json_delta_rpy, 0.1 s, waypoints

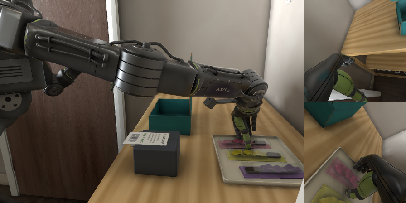R 629 -359 20, 18 -12 -98, 52 85 -1, 60, tips 15 9 125, 21 84 126, 4 84 125, -12 85 122, -28 87 109. L 453 270 94, 0 0 -100, -100 0 0, 96, tips 15 12 123, 21 -106 124, 4 -106 125, -13 -107 122, -28 -104 102. Base. Camera 91 -846 347, 41 87 -28, 90 -43 -3

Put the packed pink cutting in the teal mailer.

{"right": {"position": {"x": -1.4, "y": -4.0, "z": 1.1}, "rotation": {"roll": -0.5, "pitch": 0.3, "yaw": -0.1}, "grip": 0.63, "thumb": {"thumb_x": -0.3, "thumb_y": -0.4, "thumb_z": -0.3}, "index": {"index_x": 0.0, "index_y": 1.1, "index_z": 0.2}, "middle": {"middle_x": 0.0, "middle_y": 0.3, "middle_z": -0.1}, "ring": {"ring_x": -0.1, "ring_y": 0.7, "ring_z": 0.0}, "little": {"little_x": 0.1, "little_y": 0.6, "little_z": 0.0}}, "left": {"position": {"x": 0.1, "y": 0.0, "z": 0.0}, "rotation": {"roll": 0.0, "pitch": -0.1, "yaw": 0.0}}, "base": {"forward": -0.2, "left": 0.4, "turn_left": 0.0}}
